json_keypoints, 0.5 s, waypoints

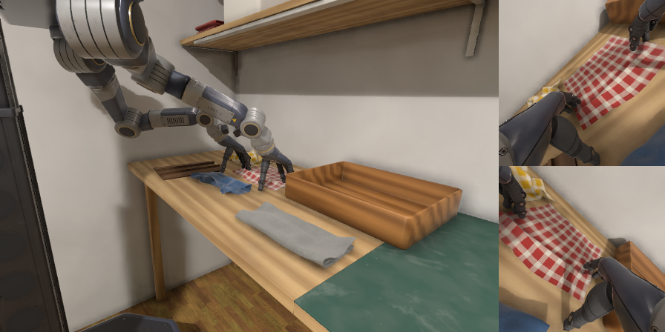R 553 -81 775, -4 -1 -100, 99 10 -4, 96, tips 15 -8 124, 20 111 122, 5 115 122, -13 103 122, -28 100 105. L 542 138 777, -4 0 -100, -99 10 4, 96, tips 15 8 124, 21 -108 123, 4 -106 124, -12 -98 122, -28 -101 104. Base. Camera 0 -721 1070, 56 78 -27, 82 -58 1
{"right": {"points": [557.8, -80.4, 895.1, 495.0, -87.2, 777.8, 610.2, -75.3, 772.7], "thumb": [15.3, -7.8, 124.3], "index": [20.4, 111.5, 121.8], "middle": [5.0, 115.5, 122.2], "ring": [-12.8, 102.9, 121.8], "little": [-27.6, 99.9, 104.7]}, "left": {"points": [547.8, 138.2, 896.6, 484.8, 144.3, 779.3, 600.1, 132.4, 774.1], "thumb": [14.8, 8.1, 124.1], "index": [21.0, -107.6, 122.7], "middle": [4.1, -106.4, 124.1], "ring": [-12.2, -98.5, 122.1], "little": [-28.4, -100.9, 103.9]}, "base": [0.0, 0.0, 0.000]}

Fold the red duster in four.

{"right": {"points": [565.1, -80.1, 894.8, 503.1, -86.1, 777.0, 618.4, -74.1, 772.7], "thumb": [15.5, -11.4, 123.9], "index": [21.1, 103.4, 125.3], "middle": [3.7, 105.4, 125.5], "ring": [-12.7, 105.4, 121.2], "little": [-27.6, 103.6, 102.3]}, "left": {"points": [555.2, 138.5, 895.6, 493.1, 144.3, 777.9, 608.4, 132.3, 773.6], "thumb": [14.9, 9.5, 123.9], "index": [21.0, -104.6, 124.7], "middle": [4.0, -105.0, 125.3], "ring": [-12.7, -104.7, 121.4], "little": [-28.4, -102.4, 103.1]}, "base": [-0.1, -0.2, 0.000]}
